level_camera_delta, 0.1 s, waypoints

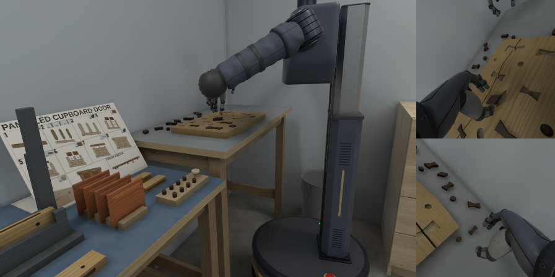R 105 160 1600, 0 100 0, -96 0 30, 50, tips 15 14 124, 23 80 125, 6 79 125, -10 40 66, -21 39 60. L 37 216 1264, -3 100 4, 50 5 -87, 41, tips 15 -20 124, 23 -76 125, 6 -75 125, -10 -40 65, -21 -39 59. Base. Camera 1133, -1 27 96, 100 5 0

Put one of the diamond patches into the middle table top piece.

R500500500500499500500t500501500i500500500m500500500r500500501l499500499 L499500500500503500503t500503500i500500500m500499500r500500501l500500501 B500500500
